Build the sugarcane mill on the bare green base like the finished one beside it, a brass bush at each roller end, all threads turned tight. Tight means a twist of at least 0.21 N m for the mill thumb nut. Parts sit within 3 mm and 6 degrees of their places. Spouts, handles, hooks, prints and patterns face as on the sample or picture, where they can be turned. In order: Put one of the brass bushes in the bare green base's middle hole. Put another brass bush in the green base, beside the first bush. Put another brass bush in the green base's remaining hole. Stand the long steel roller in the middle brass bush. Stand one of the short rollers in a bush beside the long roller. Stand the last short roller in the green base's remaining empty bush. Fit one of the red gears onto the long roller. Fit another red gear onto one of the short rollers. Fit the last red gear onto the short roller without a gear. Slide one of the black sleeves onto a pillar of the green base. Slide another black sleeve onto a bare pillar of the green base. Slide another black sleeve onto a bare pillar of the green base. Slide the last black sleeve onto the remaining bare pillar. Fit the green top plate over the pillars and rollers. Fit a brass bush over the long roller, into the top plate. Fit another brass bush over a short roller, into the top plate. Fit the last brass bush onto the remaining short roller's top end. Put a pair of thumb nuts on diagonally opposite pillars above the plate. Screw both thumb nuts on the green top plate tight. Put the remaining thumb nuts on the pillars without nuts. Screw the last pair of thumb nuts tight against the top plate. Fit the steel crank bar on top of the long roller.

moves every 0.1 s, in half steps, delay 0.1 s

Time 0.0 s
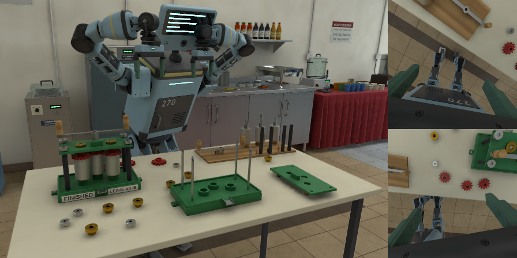C515 R456533574500600500427500432110e383493595 L511539648500600501426500433110e571498695

hold
R500494502 L500494500e504510489
R498478502498500500500e496474509 L498480502e508518473
R498460502498500498500e494454517 L497462504498500498500e504512468
R497446504498500498500e496442520 L497450504e497502473
R497440504e500438520 L498442502e492492478
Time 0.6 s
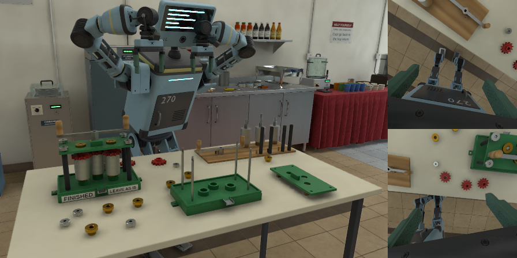C515 R455524574501600499427500432110e382485599 L510531649501600499426500433110e571500689

R498450502e501442516 L500450502498500500500e490484490
R500458500500500500500e499446514 L502460502e490482498
R500462500e499448514 L500462500e487480502
R500462500e501448515 L500462500e485482503
R502468498e505450513 L502468498502500500500e483488505
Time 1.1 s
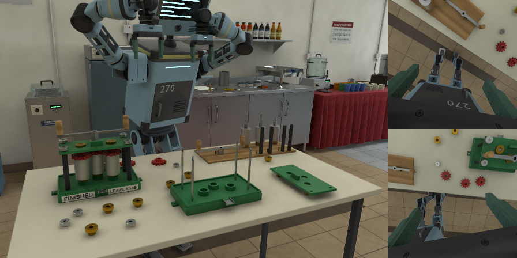C515 R455511575501600499427500432110e383469603 L510518649501600498426500433110e568495688

R505482495502500502500e510454510 L505482495504500501500e484496509
R508502491504500503500e514474501 L507500493504498503500e491510504
R507508493e509494496 L505508495
L503508496502500500500
hold
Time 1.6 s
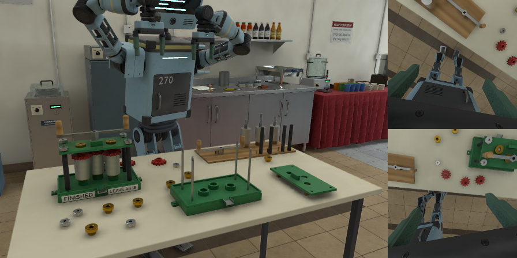C515 R456511573499600501427500432110e386463603 L511517648499600501426500433110e566497689

hold
hold
R498500500
R496498497
R491496494498502498500 L500498500
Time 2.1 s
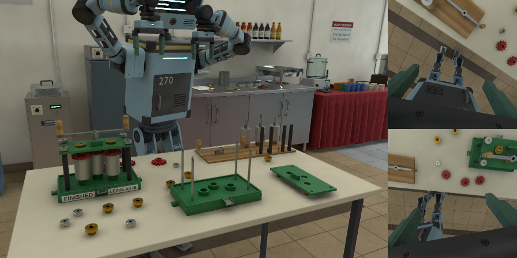C515 R456510574500600500427500432110e385464604 L511516648500600501426501433110e566496689

R485494493499504496500
R479494492499506496500e478504508
R476494489499506494500e473504511
R474496489498506491500e467508512
R468496485498508491500e463514511
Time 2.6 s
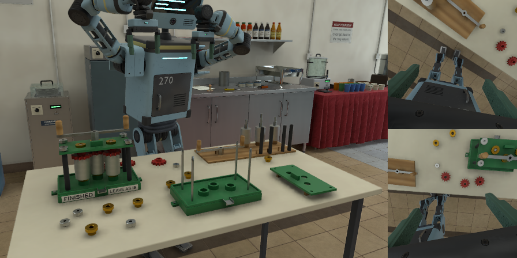C515 R450509571505600499424503436110e378465605 L511516648500600501426501433110e566496689

R464496485498510489500e461518510
R462496484498510487500e457520512
R460498484499508485500e454522513
R458502485501508486500e453528511
R460508486501508486500e453534509
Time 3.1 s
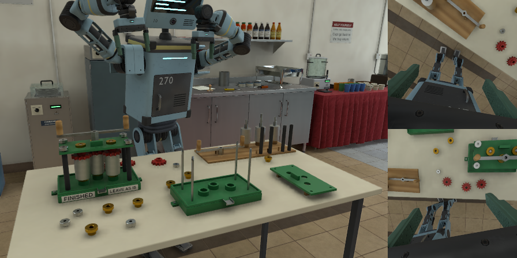C515 R440509567517598497419512442110e366471608 L511516648500600501426501433110e566496689

R462510484499508484500e453538509
R466514485502506482500e456542507
R468516487502506482500e458546506
R474520489502504482500e461552502
R481522492502502480500e464556499
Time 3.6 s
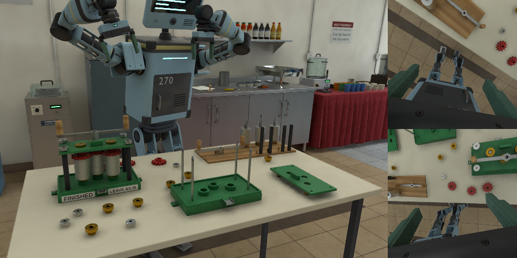C515 R431513563534594497419527447110e354484610 L511516648500600501426500433110e566496689

R489526494504500480500
R497528495504498480500
R507532497504496482500
R516536503506492483500e489564482
R522546513511486488500e497570473
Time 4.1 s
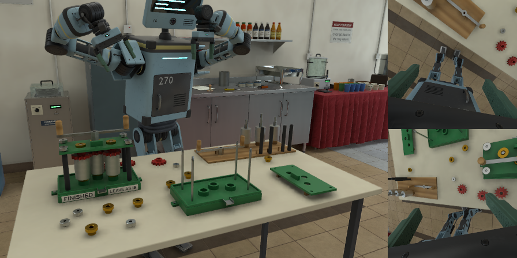C515 R431521562550586502428543446110e348501607 L511516648500600501426501433110e566496689

R528558524514480493500e509568465
R532564531516478499500e518564461
R536564532518478504500e527560457
R540560524517482506500e536554452
R546554515513486509500e543548452
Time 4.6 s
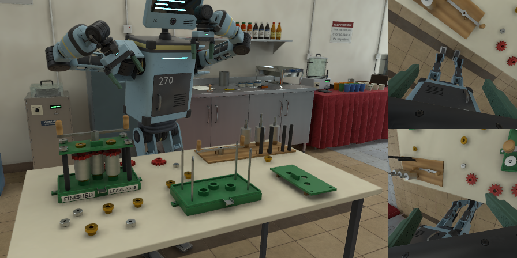C515 R440538570549584525439553441110e353518596 L511516648500600501426500433110e566496689

R550548506510492510500e546534454
R553538501506496511500
R559544502503498515500
R557536501501498515500e557510461
R553528501497496516500e554496466
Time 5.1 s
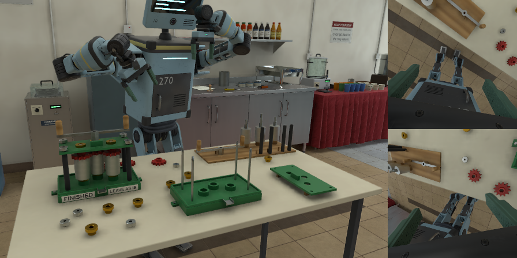C515 R455549571537587531436549441110e368525584 L511516648500600501426501433110e566496689

R549522502492496517500e560490467
R546518503492496517500e557486471
R545514501491498516500e556480475
R539514498488498518500e553478478
R533508497486498518500e548472483
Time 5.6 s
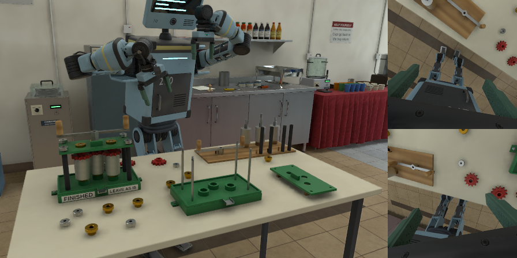C515 R468554571521595525431532435110e383521577 L511516648500600501426501433110e566496689

R529506498485500515500e544472486
R526502495485500513500e537472491
R520500494485500513500e536472493
R516498491485500513500e536472495
R514500493487502512500e529474498
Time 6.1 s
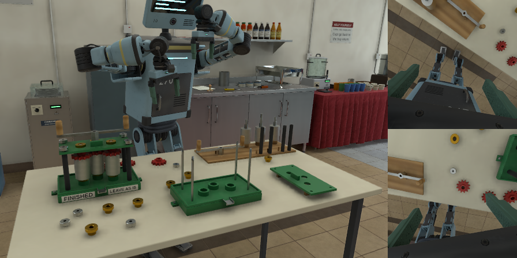C515 R474555569507599511428513432110e394513574 L511516648500600501426501433110e566496689

R512496492488502510500e523476499
R507496493488500508500e520478500
R506498493491500506500e516484499
R505494495493502505500e510486500
R503502496495502503500
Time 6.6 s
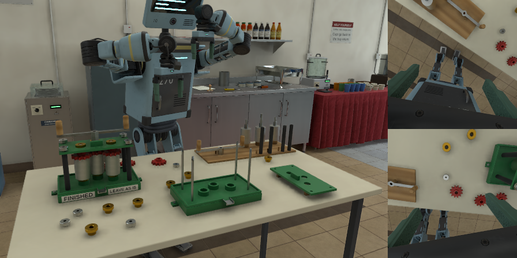C515 R476554568500600502427501432110e399508574 L511516648500600501426501433110e566496689

hold
hold
R500500500
hold
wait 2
B501498499
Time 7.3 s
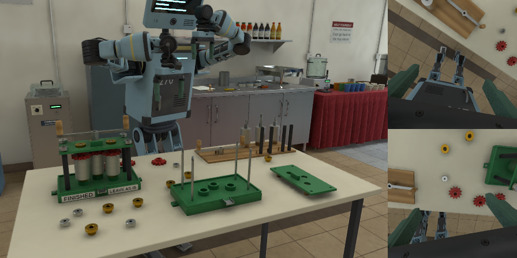C515 R476554567500600500426500432110e400507574 L511516648500600501426501433110e566496689

B503494497
B506490494
B508486492
B510483491
B511480489
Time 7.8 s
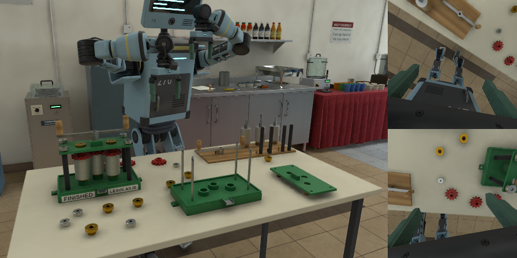C515 R471554560500600500425500434110e395507569 L507516640500600501424500435110e563496680

B513477487
B515473485
B516470484
B517468483
B519466482
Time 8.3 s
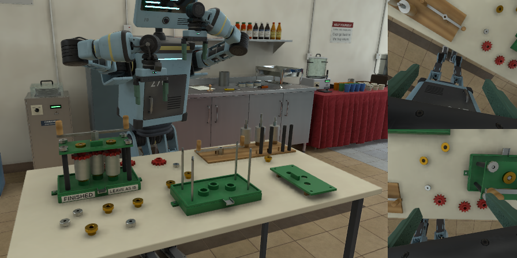C515 R457554543500600500421500438110e381507557 L498516621500600501421501439110e556496658

B519465480
B520464479
B521462479
B521461479
B521461479
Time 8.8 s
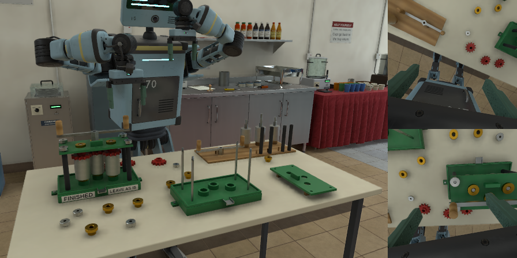C515 R437554522500600500417500445110e363507541 L484516597500600501416500446110e545496628

B521462479
B521463480
R502498502 B520463480
B519465480
B518466481
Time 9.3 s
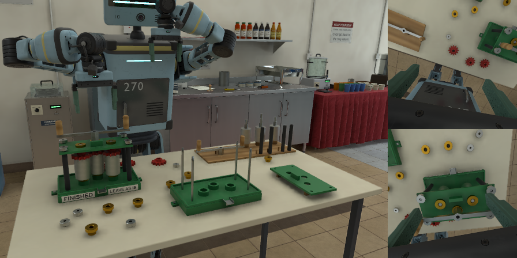C515 R416554502500600500413500452110e343507527 L468516573500600501412501452110e531496600

B517468483
B516471484
B515474485
B513477487
B511480489
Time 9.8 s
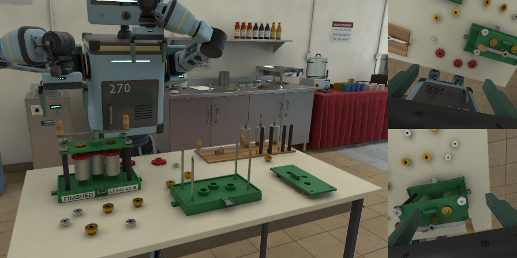C515 R398554488500600500410500457110e326507518 L454516556500600501409501458110e519496579

B510483491
B508487493
B505491495
B503494497
hold
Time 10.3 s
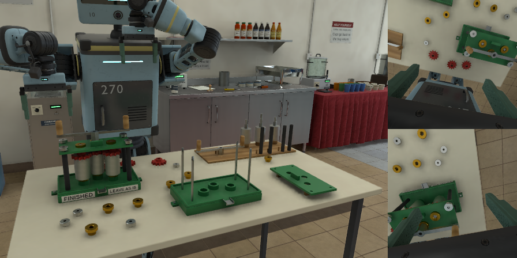C515 R390554483500600500409500459110e320507514 L448516548500600501408501460110e514496570

hold
hold
hold
hold
L500502498
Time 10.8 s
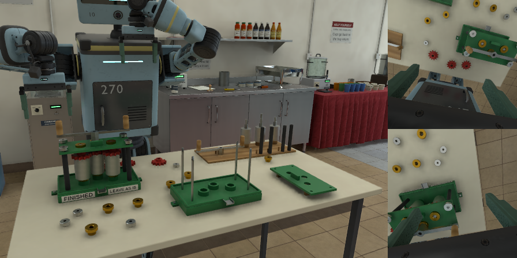C515 R390554483500600500409500459110e320507514 L448516549500600501408501460110e514496570

L505518495e511498508
L512536492e523496517
L519556486e532494525
L524576480500498500460e537492530
L529586477500498500460e537494530
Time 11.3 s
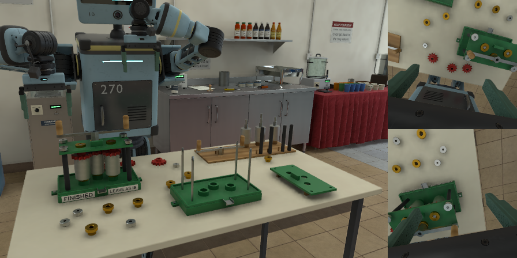C515 R390554483500600500409500459110e320507514 L452528546501600501409501459109e520495575

L531592476500498500460e533518517
L530592475500498502460e527542506
L530594475500500502472
L532594474498500500500
L531596476498498500500
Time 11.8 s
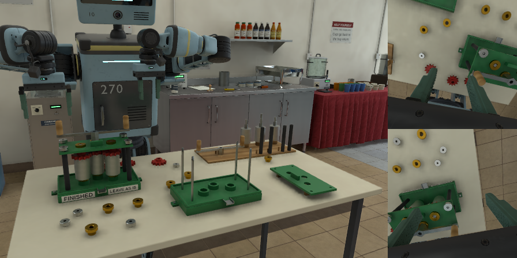C515 R390554483500600500409500459110e320507514 L460554539500600501409500458052e527506577

L530594475
L530594475500498500500
L531594476
L531594476500498500500
L530594475
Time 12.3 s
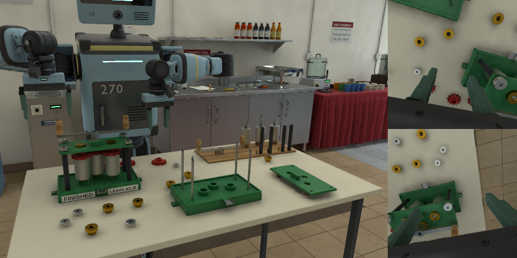C515 R390554483500600500409500459110e320507514 L469580532499600501410500457052e531521578

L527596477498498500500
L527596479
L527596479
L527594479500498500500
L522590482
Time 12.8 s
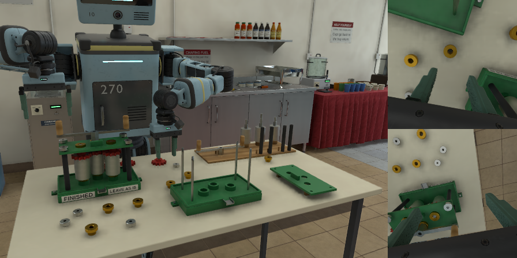C515 R390554483500600500409500459110e320507514 L476606526499600500411499455052e530535579

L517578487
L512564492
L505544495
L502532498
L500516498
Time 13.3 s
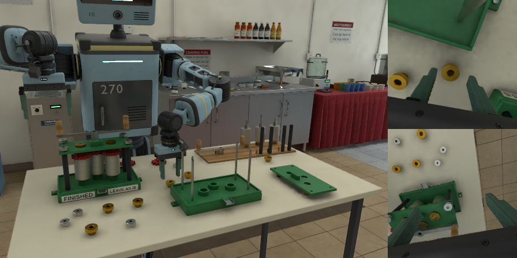C515 R390554483500600500409500459110e320507514 L478622524499600500411499455052e528543579

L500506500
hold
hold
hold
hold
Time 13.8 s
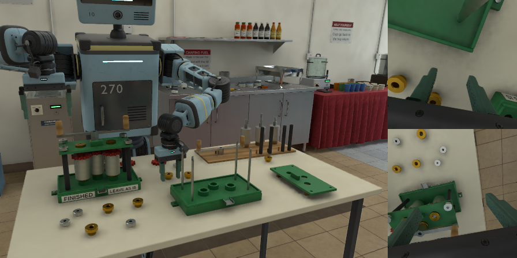C515 R390554483500600500409500459110e320507514 L478623524499600500411499455052e528544579

L493488507
L484472517
L476458528
L468448534
L466442538
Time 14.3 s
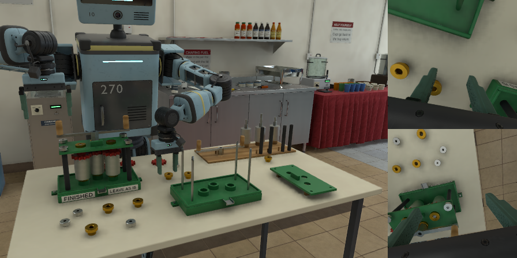C515 R390554483500600500409500459110e320507514 L473614529499600500411499455052e530540579

L463442539
L468450534
L476458528
L482470519
L487480512
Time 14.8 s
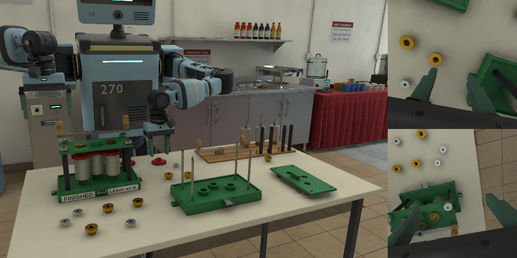C515 R390554483500600500409500459110e320507514 L466602538499600500411499455052e531534579

L493490507
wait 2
L500500500
L502502500
L507516504500498500500
L516536509
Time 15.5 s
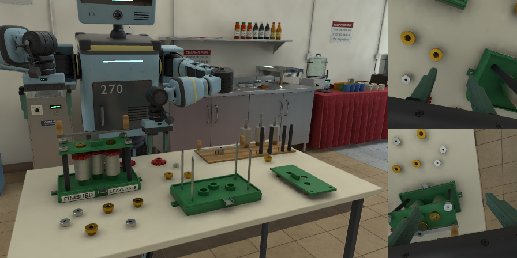C515 R390554483500600500409500459110e320507514 L465601539499600500411499455052e531534580

L526558513500496500500
L531572517500494500500
L531570517
L528560514500496500500
L520544510
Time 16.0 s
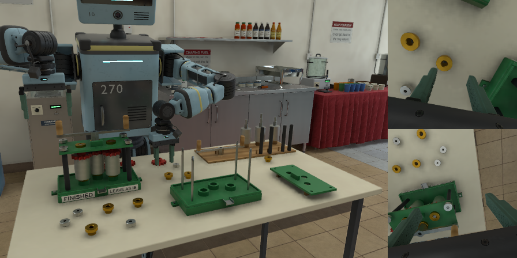C515 R390554483500600500409500459110e320507514 L473617543499600501412499452052e535543586

L513530507500498500500
L507514504
hold
L500500500
hold
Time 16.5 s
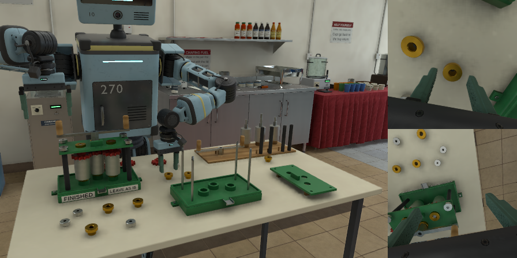C515 R390554483500600500409500459110e320507514 L475623544499600501413499450052e535545587

L498502500
L500512500498494500500
L500522500498490500500
L500522500500492500500
L500516500500494500500
L500510500500496500500
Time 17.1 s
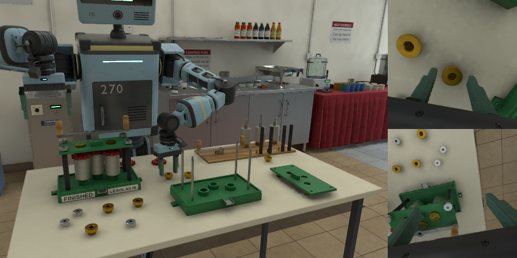C515 R390554483500600500409500459110e320507514 L475627544499600500416499445052e535547588

hold
hold
L500500500500500500460
L500500500500500500460
L500500500500500500460
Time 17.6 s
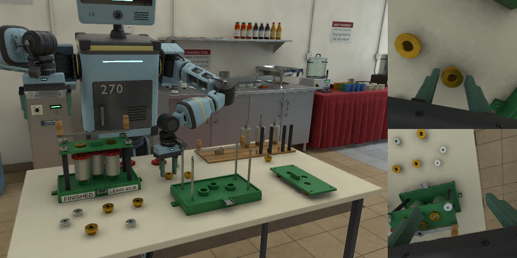C515 R390554483500600500409500459110e320507514 L475627544499600500417499444034e535548588

L500498500500500500490
L500498500500500500490
L500500500500500500490
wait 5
L500480498
L505460495500502500500e511472498
L524446480500504500500
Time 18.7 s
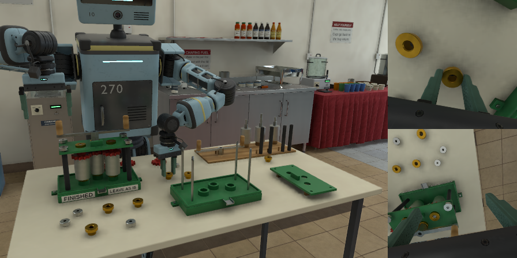C515 R390554483500600500409500459110e320507514 L475625544499600500417499445034e535545587

L546442466500506500500
L561446451500506500500
L572454445500508500500
L577464442500510500500
L578470438500510500500
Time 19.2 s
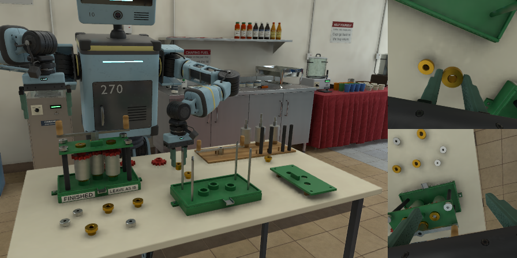C515 R390554483500600500409500459110e320507514 L490611532499600500413499450034e539536589

L578474436500508500500
L580480437500508500500
L578490438498510498500
L575500444498510498500
L558518457
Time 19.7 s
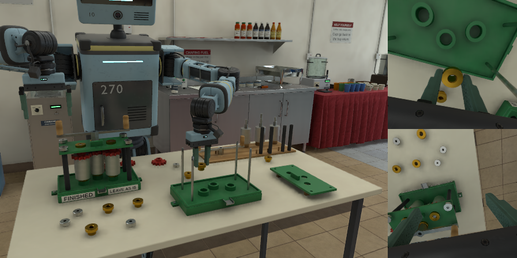C515 R390554483500600500409500459110e320507514 L512606514499600500409499458034e537534585

L537534471500504500500
L517536485
L505528495
L500516500
hold
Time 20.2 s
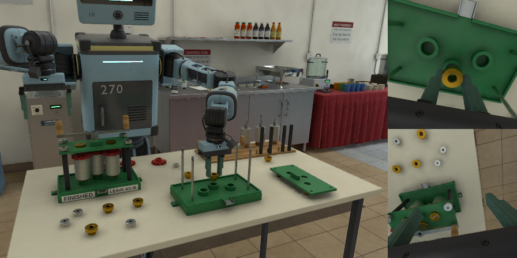C515 R390554483500600500409500459110e320507514 L519613509499600500408499461034e533538582

hold
hold
L500506500
L500512502
L500514502500502498500
L500512500
